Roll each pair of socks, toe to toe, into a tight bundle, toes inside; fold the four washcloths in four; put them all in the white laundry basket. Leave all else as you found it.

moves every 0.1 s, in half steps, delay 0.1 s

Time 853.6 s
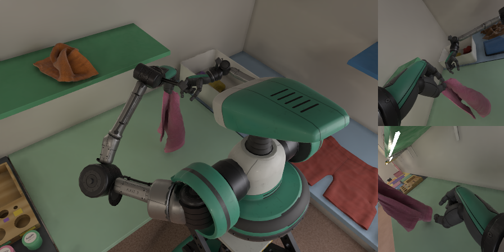C546 R517707492465550421408500540015t515525624i515568625m506544575r490540566l478539560e626693475 L497665451509596525468527409000t517460623i517443624m506455563r490457556l478458551e452680362

hold
hold
hold
hold
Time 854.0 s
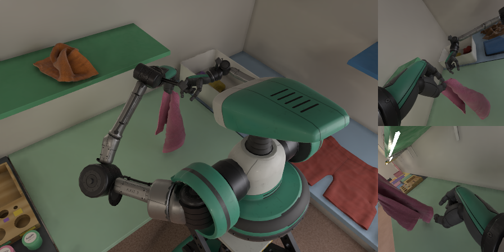C546 R517707492465550421408500540015t515525624i515568625m506544575r490540566l478539560e626693475 L497665451509596525468527409000t517460623i517443624m506455563r490457556l478458551e452680362

hold
hold
hold
hold
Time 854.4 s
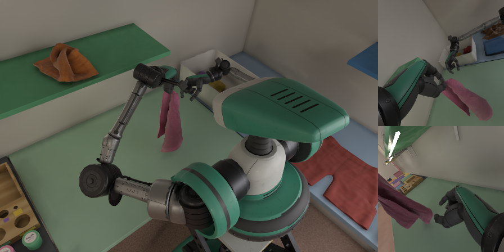C546 R517707492465550421408500540015t515525624i515568625m506544575r490540566l478539560e626693475 L497665451509596525468527409000t517460623i517443624m506455563r490457556l478458551e452680362

hold
hold
hold
hold
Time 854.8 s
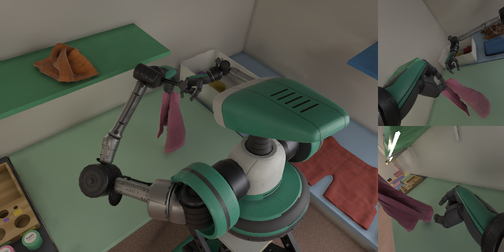C546 R517707492465550421408500540015t515525624i515568625m506544575r490540566l478539560e626693475 L497665451509596525468527409000t517460623i517443624m506455563r490457556l478458551e452680362

hold
hold
hold
hold
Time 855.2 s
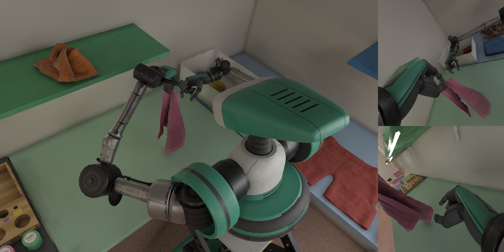C546 R517707492465550421408500540015t515525624i515568625m506544575r490540566l478539560e626693475 L497665451509596525468527409000t517460623i517443624m506455563r490457556l478458551e452680362

hold
hold
hold
hold
